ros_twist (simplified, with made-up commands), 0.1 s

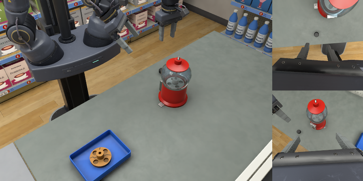R 396 142 1075, 45 46 -77, 71 -70 0, 110. L 378 334 1028, 0 0 -100, -3 -100 0, 50. Base. Camera 1087 -282 1590, -61 39 -70, 54 84 0

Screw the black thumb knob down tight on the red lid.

right_twist: {linear: {x: 0.000, y: 0.000, z: 0.000}, angular: {x: 0.00, y: 0.00, z: 0.00}}
right_gripper: {position: 0.110}
left_twist: {linear: {x: -0.039, y: 0.012, z: -0.233}, angular: {x: 0.00, y: 0.00, z: 0.53}}
left_gripper: {position: 0.050}
cmd_vel: {linear: {x: 0.000, y: 0.000}, angular: {z: 0.00}}
